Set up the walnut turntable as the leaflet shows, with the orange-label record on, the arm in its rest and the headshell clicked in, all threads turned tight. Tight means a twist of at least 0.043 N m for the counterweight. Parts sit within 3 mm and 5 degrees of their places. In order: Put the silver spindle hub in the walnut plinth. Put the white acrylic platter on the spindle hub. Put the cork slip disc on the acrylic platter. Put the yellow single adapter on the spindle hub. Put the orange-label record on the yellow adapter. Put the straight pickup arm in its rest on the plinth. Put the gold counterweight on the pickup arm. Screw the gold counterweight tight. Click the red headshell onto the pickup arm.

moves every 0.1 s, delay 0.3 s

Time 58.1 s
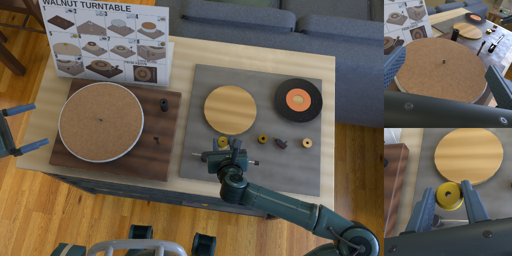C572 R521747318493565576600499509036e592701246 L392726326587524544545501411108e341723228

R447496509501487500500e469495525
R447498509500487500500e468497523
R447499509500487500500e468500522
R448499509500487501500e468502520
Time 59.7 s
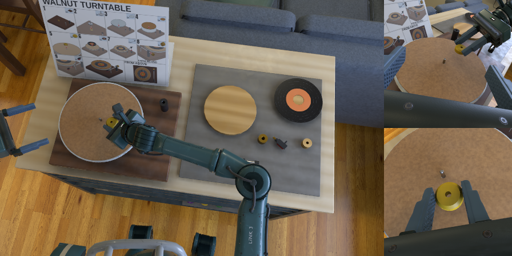C572 R434752335437565542555500583036e538710281 L392726326587524544545501411108e341723227

hold
hold
R496501502
R491501505
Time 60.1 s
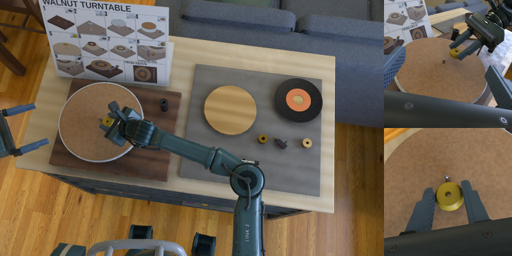C572 R431754335434564538550500587036e536714282 L392726326587524544545501411108e341723227

R485502508
R482502510
R486504507
R493506504
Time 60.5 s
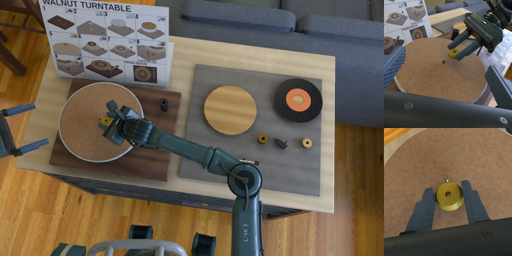C572 R429754336434565538550500587036e533714282 L392726326587524544545501411108e341723227

R498508502
R499510501
R500510500
R500508500
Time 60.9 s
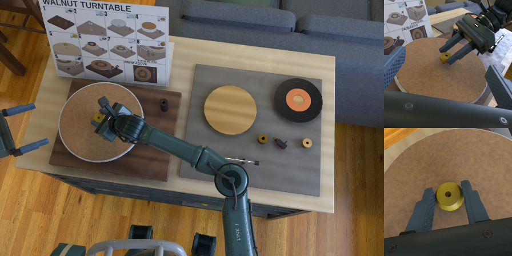C572 R424756340434565538550500587036e526717282 L392726326587524544545501411108e341723227

R500505500
hold
R500502500500500499500
hold
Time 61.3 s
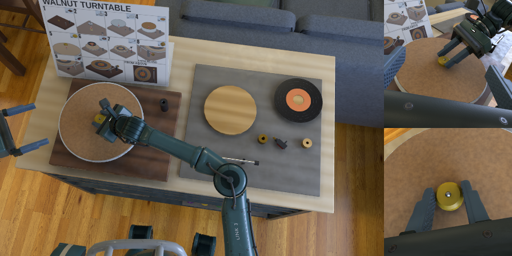C572 R423760340434564538550500586036e526719283 L392726326587524544545501411108e341723227

R500502500500500499512
hold
R500502499
hold
hold
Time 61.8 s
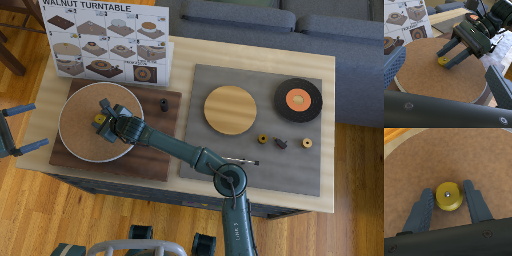C572 R423760340434564539550500586045e526719283 L392726326587524544545501411108e341723227

hold
R503497499
R506490497500500500500
R510480494500500501500
R513475492499500502500
R511478495497500507500
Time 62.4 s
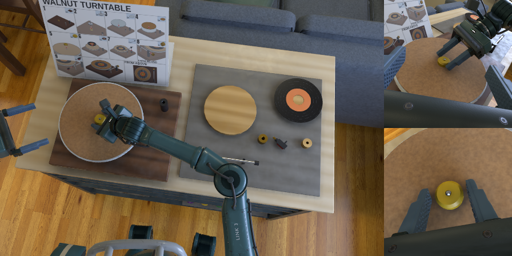C572 R424760339434565538550500586048e526719283 L392726326587524544545501411108e341723227

R507484497495499513497
R506488498494499516500
R506489499494500517500
R508489499494500518500
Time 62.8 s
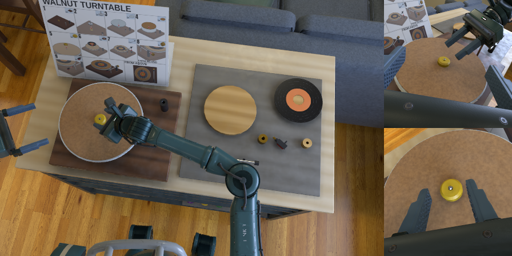C572 R428750337431562537550504586048e534715282 L392726326587523544545501411108e341723227

R511489500495500518500
R514490500495502517497
R516490500494502517495
R519491500494503517500
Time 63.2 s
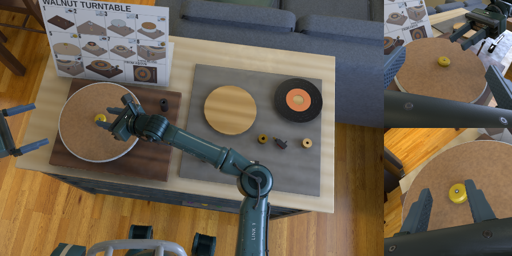C572 R432745336417545532546525585045e543724282 L392726326587523544545501411108e341723227

R522492500495504517500
R525492500495505516500
R527493501494505516497
R528494501494506516500
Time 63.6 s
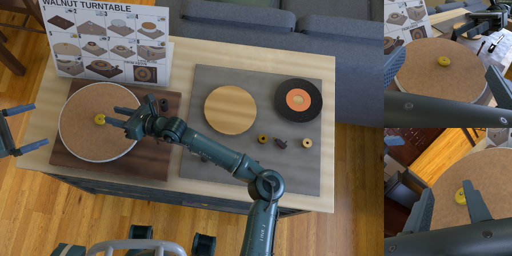C572 R439740336409525533541543580040e553734280 L392726326587524544545501411108e341723227

R531495502495507515500
R534495502495508515500
R535496502494509515497
R537497502494510514500
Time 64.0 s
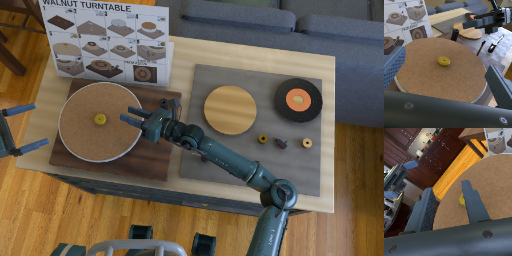C572 R451737337408505539534560573037e564744274 L392726326587524544545501411108e341723227

R540498502495511513500
R543499503494512512500
R544501503494512511496
R545502503494513510500
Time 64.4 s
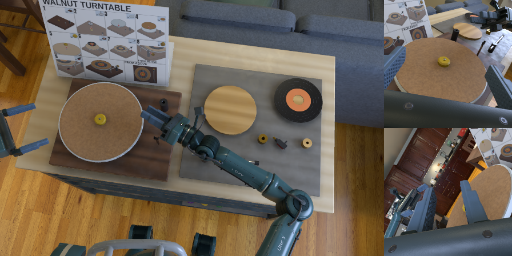C572 R467735338415489552529573562034e576745267 L392726326587524544545501411108e341723228

R546503503494514509500
R548503503494515508500
R549505503493515507497
R549506503493515506500e517490479
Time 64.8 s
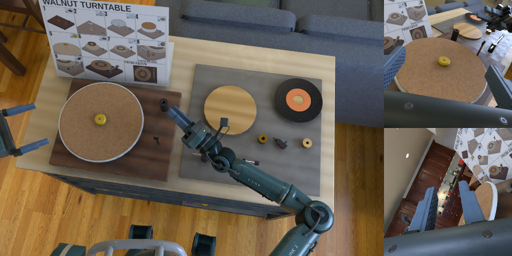C572 R487736339430481569526583550030e587741258 L392726326587523544545501411108e341723227

R549507503493516505500
R550508503493516504500
R550509503492516503496
R549509503492516503500
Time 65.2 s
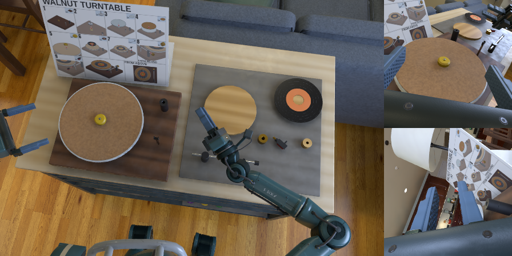C572 R509738340450482585527590534027e596738248 L392726326587524544545501411108e341723228

R548510502492516502500
R547512502491515502500e508491484
R546513502490515502496e506490487
R545513502490515502500e505492489
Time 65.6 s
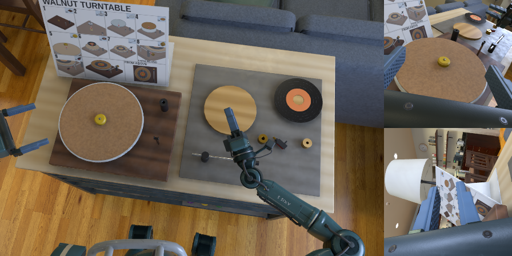C572 R531742341474491596528594517023e601735239 L392726326587524544545501411108e341723228

R544515501489515502500e504493491
R542515501489514503500e503492493
R540515501489513503497e502493495
R537516501488513504500e502496496
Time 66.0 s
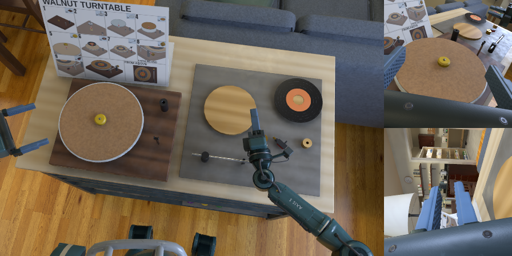C572 R552748342496505600527596496019e604731232 L392726326587524544545501411108e341722227

R534517500487512505500e501497499
R531518500487511506500e501496500
R528518500487510507500e499495502 Le500500500
R524518501487509508500e498495504
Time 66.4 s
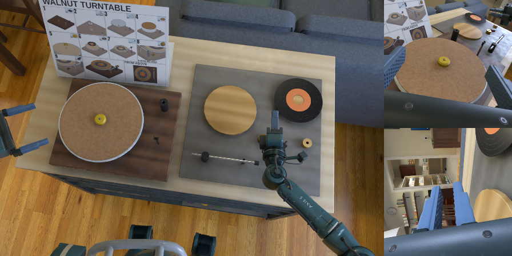C572 R570755342516523596519595474016e605729230 L392726326587524544545501411108e341723228

R520519500487508509500e497494506
R516519500486507510500e498496506
R512518500487505511500e497497507
R509518500488504511500
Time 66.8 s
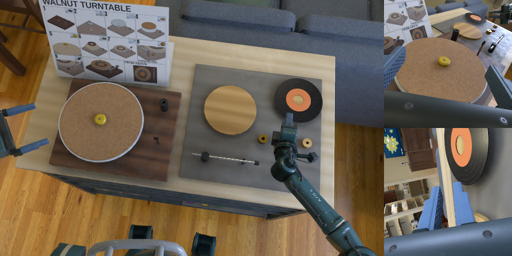C572 R582763342527544586504588453016e605727230 L392726326587524544545501411108e341723227

R506516500489504510500
R503511500492503507500
R503506500495501504500
hold
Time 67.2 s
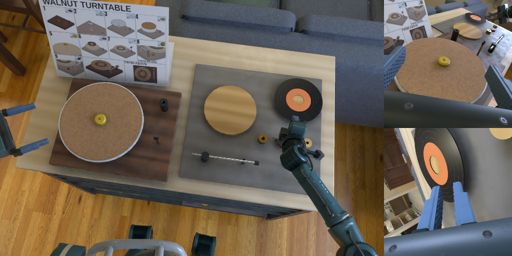C572 R588771342525564573486577437016e604725233 L392726326587524544545501411108e341723228

R500501500
hold
hold
R500506502
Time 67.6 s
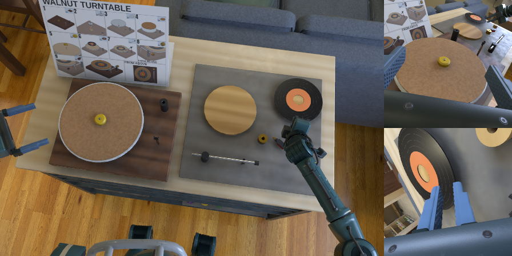C572 R590774342522572566479570431016e603725235 L392726326587524544545501411108e341723228

R501512504
R502516505
R502516506
R502511507
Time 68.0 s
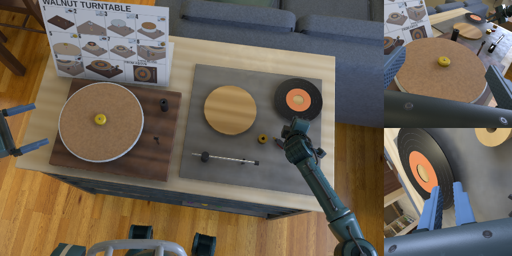C572 R589776342522572566479570431016e603725235 L392726326587524544545501411108e341723228

R503504509
R503501508
R502501506
hold
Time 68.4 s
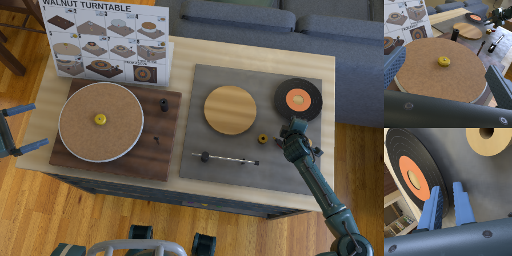C572 R590782345522572566479570431016e602727238 L392726326587524544545501411108e341723228

R500501502500500500497
hold
R500501501500500500497
hold
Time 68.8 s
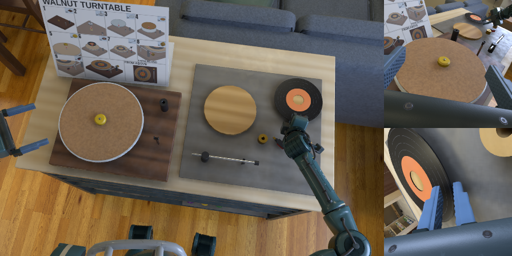C572 R591782347522572566479570431016e601727240 L392726326587524544545501411108e341723228

hold
hold
hold
hold
R501498500502500500500
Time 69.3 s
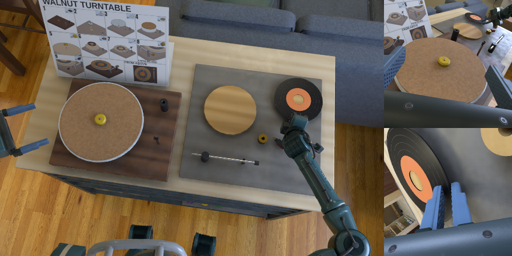C572 R591782347522572566479570431011e601728240 L392726326587524544545501411108e341723228

R500495499504500499500
R500491499508501498500
R500487500512501496497
R501486501515500495500
R500486502516500495500
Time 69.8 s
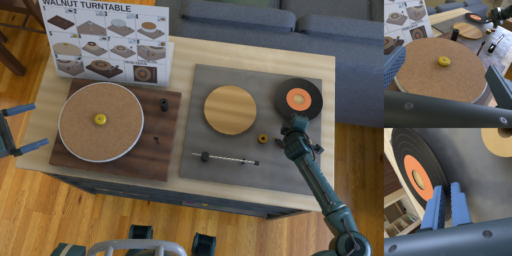C572 R591781347523568569480573435010e602728239 L392726326587524544545501411108e341723228

R500487502515500495500
R500489502513499496497
R501493501509499497500
R500499500503500499500
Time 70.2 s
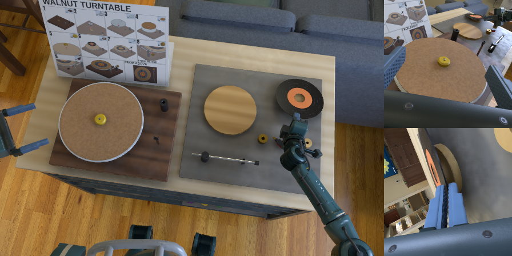C572 R591774348528549583485587453004e604730234 L392726326587524544545501411108e341723228

hold
hold
R500496500502500499500
R500491500505500498500
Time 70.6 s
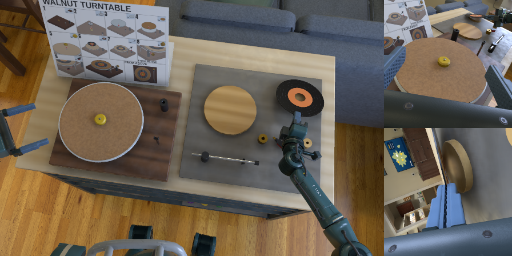C572 R591772348529539588489592463001e604733232 L392726326587524544545501411108e341723228

R500483500508500497500
R498476500511500497500
R488472498512499497500
R475471496510497497500
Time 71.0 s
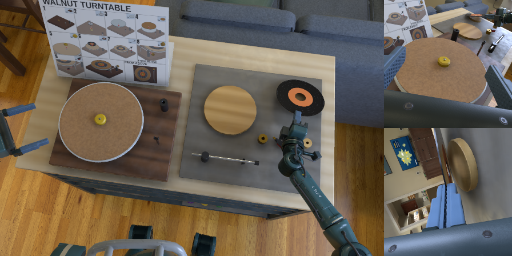C572 R591769348529533590491594468001e604733232 L392726326587524544545501411108e341723228

R461476494507494498500
R452483493504492499500
R449488492503491500500e498498507
R448490492502490501500e496496511
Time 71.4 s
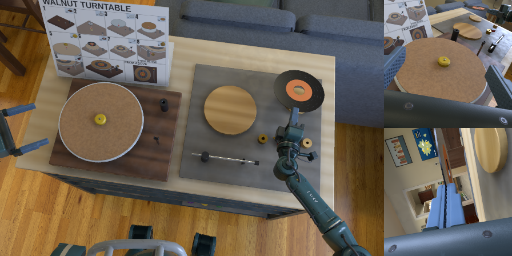C572 R584757347527518595495598483001e605734230 L392726326587524544545501411108e341723228

R447491492502490501500
R447492492502490501500
R447493491501489501500
R447494491501489501500
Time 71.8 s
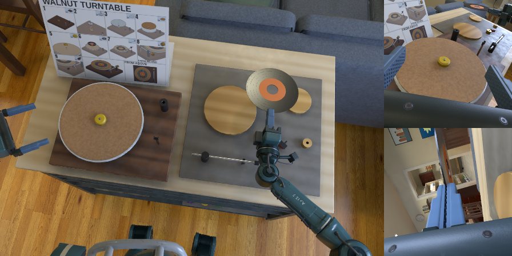C572 R561752344513514598497599487001e604733234 L392726326587524544545500411108e341723228

R447494491501489501500
R447495491501489501500e488501521
R447496491501490501500e485501524
R447496491502490501500e483501525
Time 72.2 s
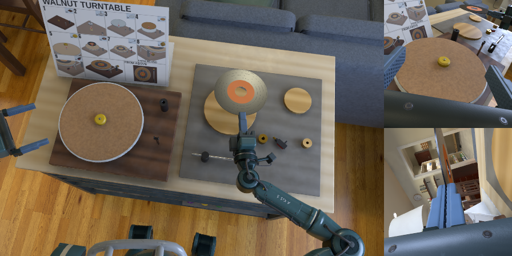C572 R537748340497512599497599488001e600735241 L392726326587524544545501411108e341723228

R447496491502490501500
R447496490501490501500
R447497490500490501500
R448498490501490501500
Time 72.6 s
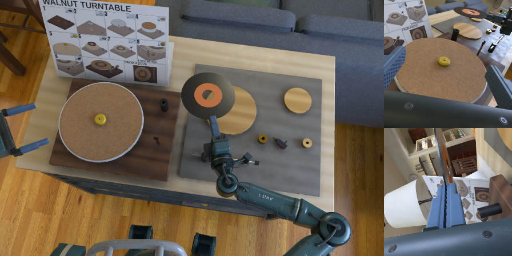C572 R513747336482510598497599490001e594735251 L392726326587524544545501411108e341723228

R448498490501491501500e471503525
R448499490501492501500e468501525
R448499490501493500500e465502524
R448500490500493500500e462503522
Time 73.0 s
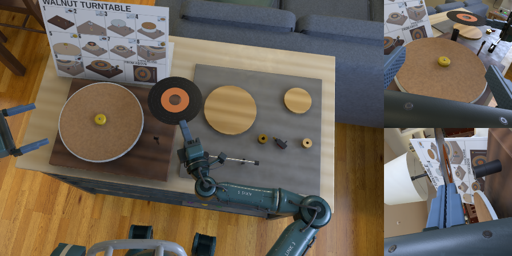C572 R490745331467508594497599490001e583738263 L392726326587524544545501411108e341723228

R448502490500494500500e460504520
R449503490500495500500e459506517
R450504490500496500500e456507514
R451506490500497499500e455504512
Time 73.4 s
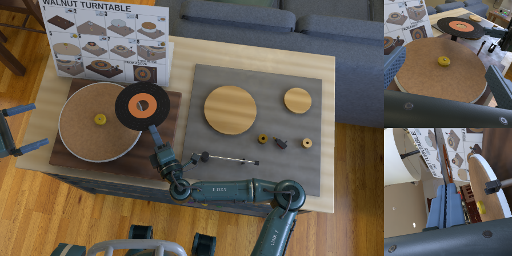C572 R466745327457508590498600490001e568739273 L392726326587524544545500411108e341723228

R455510491500499498500e455504509
R462512493501500497500
R474511495501501496500
R486509497500502497500
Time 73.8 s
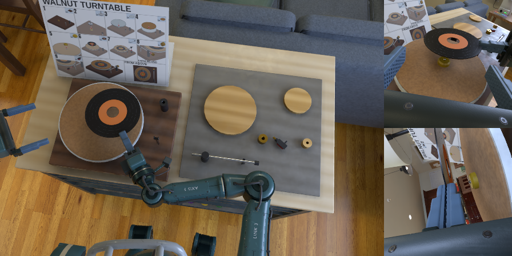C572 R444748323453508588500600490001e548741280 L392726326587524544545501411108e341723227

R494506499500501498500
hold
hold
hold
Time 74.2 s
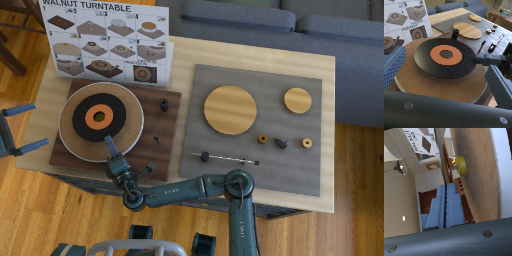C572 R434752321455510589504600491001e534743282 L392726326587524544545501411108e341723228

hold
R500503500
R499506500
R499508500
R499508499
R500508499
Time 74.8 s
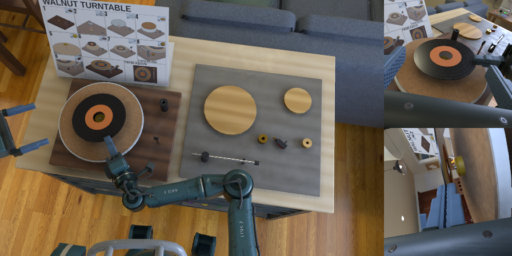C572 R434753321455510589505600491001e534744282 L392726326587524544545501411108e341723228

R500506500
R500503501
R500501500
hold
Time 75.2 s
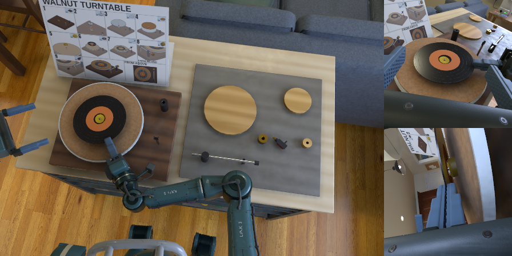C572 R434756321455510589505600491001e533746281 L392726326587524544545501411108e341723228

hold
R500498500500501500512
R500497500
R500498500500500500500
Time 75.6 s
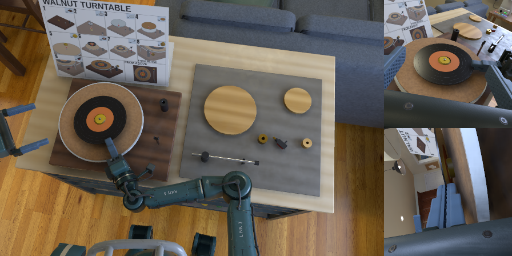C572 R434757321455510589505600491001e533746281 L392726326587524544545501411108e341723228

hold
hold
R502500497
R503500494
R505499491
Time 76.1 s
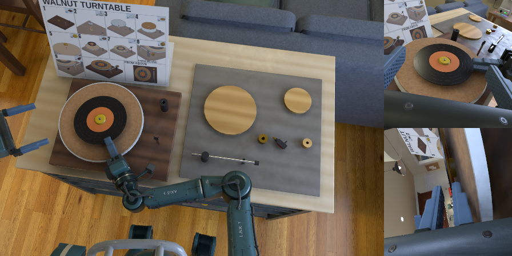C572 R434756321455510589505599491013e533746281 L392726326587524544545501411108e341723228

R506498488
R508494486502498498500e509493501
R509491487504495495503
R509490492505492492500
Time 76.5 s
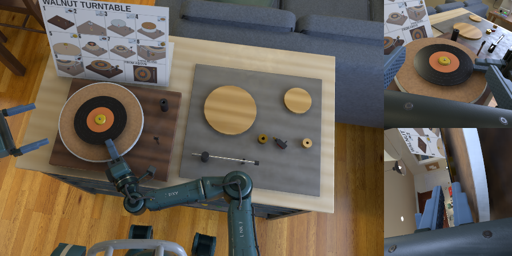C572 R435756318455510589504599491013e534746281 L392726326587524544545501411108e341723228

R508490496507490490500
R510490499508489489500
R514491499508489489504
R518493499508489489500
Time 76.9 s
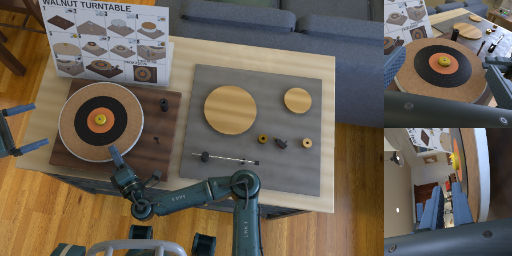C572 R439753313450509586512599497013e540741282 L392726326587523544545501411108e341723227

R522495499508488489500e536475491
R525496499508488489500e540476486
R527496499508489489500e539478483
R530498499508489489500e540479479
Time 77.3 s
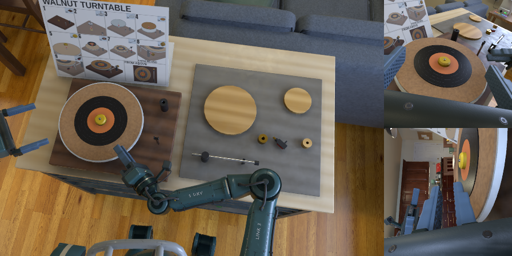C572 R445749313437508578528595512017e553732280 L392726326587523544545501411108e341723227

R532499499509488489503
R534501499508488489500
R535502499508489489500
R536502499508489489500
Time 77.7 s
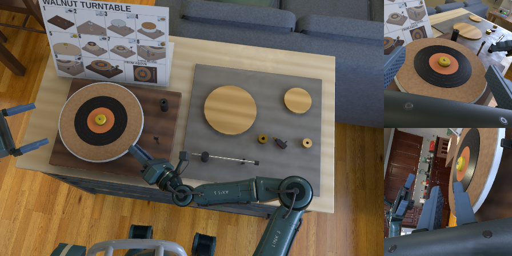C572 R457747312426511567540587530017e571721272 L392726326587523544545501411108e341723228

R537503499508489489500
R538505500508488489500
R538506500508488489503
R538507499508489488500
